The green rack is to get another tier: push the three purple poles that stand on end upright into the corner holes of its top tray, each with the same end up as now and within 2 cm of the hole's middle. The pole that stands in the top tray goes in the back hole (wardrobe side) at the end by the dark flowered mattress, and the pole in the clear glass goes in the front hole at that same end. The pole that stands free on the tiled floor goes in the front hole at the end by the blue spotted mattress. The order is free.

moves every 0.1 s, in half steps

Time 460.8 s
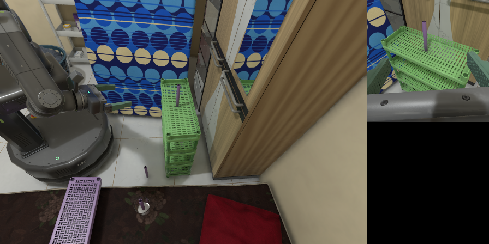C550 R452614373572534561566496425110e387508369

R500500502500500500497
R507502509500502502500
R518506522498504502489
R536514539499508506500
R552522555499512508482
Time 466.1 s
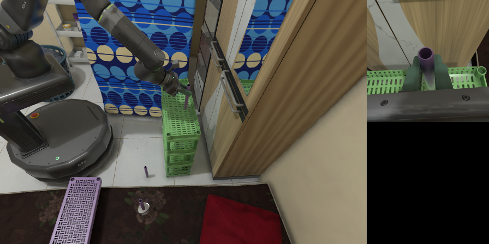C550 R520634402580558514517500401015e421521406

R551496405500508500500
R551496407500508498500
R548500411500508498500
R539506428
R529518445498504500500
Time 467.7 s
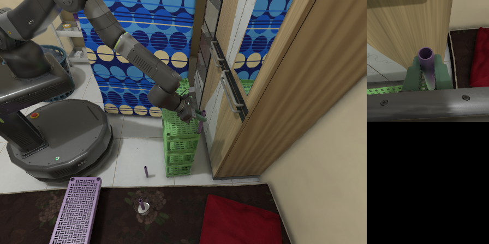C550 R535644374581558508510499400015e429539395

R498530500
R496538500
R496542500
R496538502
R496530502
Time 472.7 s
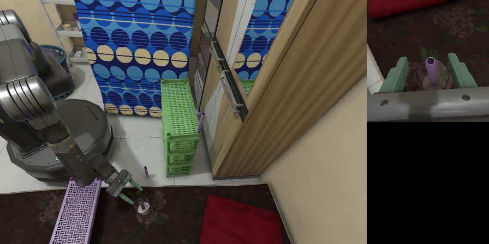C550 R463716311573558463454501411056e401590338

R500500498498502500500
hold
R500498502
hold
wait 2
R502500500
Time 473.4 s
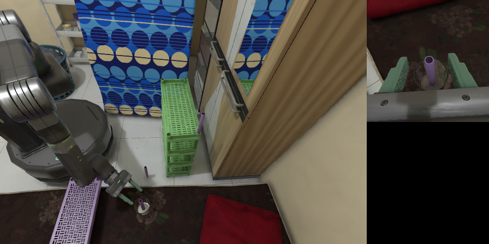C550 R463716311572558462453500412056e401590338

hold
hold
hold
R506518497500500500496
R514540495500500500489
R521562492
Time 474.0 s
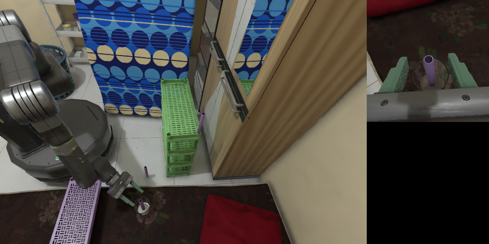C550 R464721310572558462453500412056e401595339

R525568490500500500481
R521562490
R515544492
R510520495
hold
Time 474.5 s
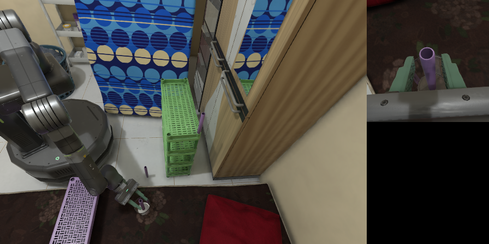C550 R469734308572558462453500412037e402610342

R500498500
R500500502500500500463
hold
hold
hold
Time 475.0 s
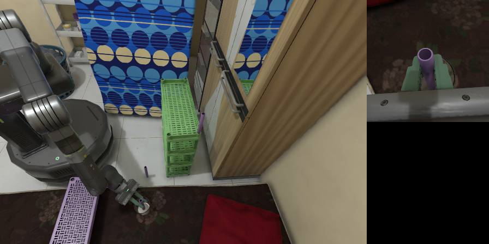C550 R469734308572558462453500412016e402610342

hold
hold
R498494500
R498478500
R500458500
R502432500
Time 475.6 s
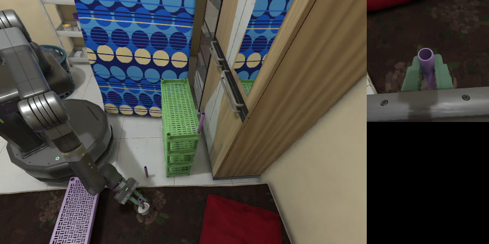C550 R469728308572558462453500412016e402606342

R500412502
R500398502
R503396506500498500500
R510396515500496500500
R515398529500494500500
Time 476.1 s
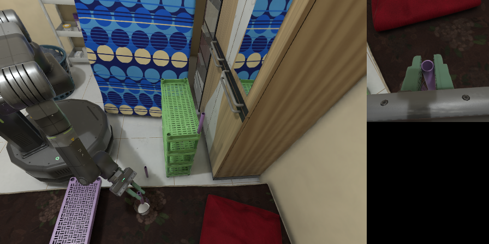C550 R470702310573558463455500411017e404580341

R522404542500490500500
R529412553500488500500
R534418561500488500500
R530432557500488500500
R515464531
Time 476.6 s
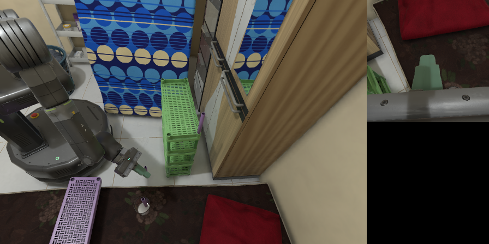C550 R478681323576558470464500407000e408557349

hold
R500500500
hold
R498502500500500500510
R494518497500502500508
